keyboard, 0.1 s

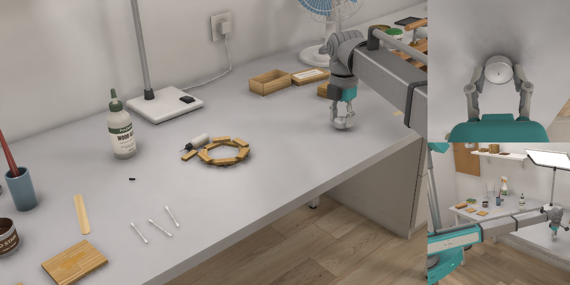R 277 559 1085, -1 100 1, 59 1 -81, 37. Camera 581, -4 48 88, 100 8 0

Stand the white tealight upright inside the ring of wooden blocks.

> r7 x9
